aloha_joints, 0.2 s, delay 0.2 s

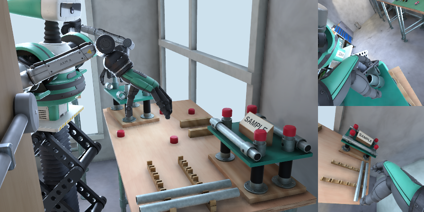R joints 65 86 -41 117 82 -74 25, 462 -349 276, 0 0 -100, 99 11 0, 95, tips 16 -8 124, 21 100 125, 4 104 125, -12 104 122, -28 99 105. L joints 55 129 -63 133 126 -100 -144, 131 416 180, 1 0 -100, 86 51 1, 87, tips 15 4 124, 24 -98 125, 6 -98 125, -10 -41 66, -21 -39 59. Torso joints 294. Base. Camera 611 -1148 566, -14 94 -32, 99 13 -3
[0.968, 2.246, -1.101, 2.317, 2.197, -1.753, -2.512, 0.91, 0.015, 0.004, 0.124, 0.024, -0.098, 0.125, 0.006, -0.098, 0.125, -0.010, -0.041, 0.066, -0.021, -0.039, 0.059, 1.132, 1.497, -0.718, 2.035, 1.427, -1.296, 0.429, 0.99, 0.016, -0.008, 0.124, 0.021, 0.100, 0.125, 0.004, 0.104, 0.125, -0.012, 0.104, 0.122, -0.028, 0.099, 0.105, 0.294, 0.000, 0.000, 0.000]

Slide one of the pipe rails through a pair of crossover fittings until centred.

[0.981, 2.253, -0.929, 2.250, 2.346, -1.863, -2.367, 0.92, 0.015, 0.005, 0.125, 0.024, -0.098, 0.125, 0.006, -0.099, 0.125, -0.010, -0.041, 0.066, -0.022, -0.039, 0.060, 1.087, 1.398, -0.777, 2.003, 1.154, -1.343, 0.744, 0.57, 0.015, 0.016, 0.125, 0.021, 0.080, 0.126, 0.004, 0.083, 0.125, -0.012, 0.084, 0.122, -0.028, 0.081, 0.110, 0.294, 0.000, 0.000, -0.001]
